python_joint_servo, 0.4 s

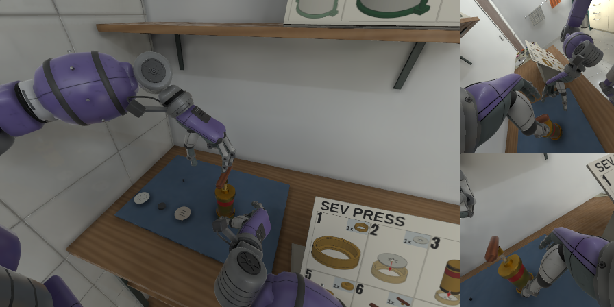R joints 52 4 -85 106 -22 -82 140, 398 199 131, 40 73 -56, 88 -48 1, 61, tips 15 -5 124, 15 98 125, 7 43 75, -10 40 66. L joints 110 83 -88 113 118 -68 -42, 379 279 282, 0 0 -100, -36 93 0, 60, tips 15 -9 124, 24 -84 125, 7 -84 126, -10 -40 66. Torso joints 511. Base. Camera 109 47 572, 68 43 -59, 54 -84 0
right.servo_j([0.904, 0.072, -1.484, 1.844, -0.382, -1.430, 2.441])
right.gripper.move(0.061)
right.move_thumb(0.015, -0.005, 0.124)
right.move_index(0.015, 0.098, 0.125)
right.move_middle(0.007, 0.043, 0.075)
right.move_ring(-0.010, 0.040, 0.066)
left.servo_j([1.912, 1.451, -1.537, 1.971, 2.052, -1.191, -0.735])
left.gripper.move(0.060)
left.move_thumb(0.015, -0.009, 0.124)
left.move_index(0.024, -0.084, 0.125)
left.move_middle(0.007, -0.084, 0.126)
left.move_ring(-0.010, -0.040, 0.066)
torso.move(0.511)
base.move(0.000, 0.000, 0.000)

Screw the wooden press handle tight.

finish()
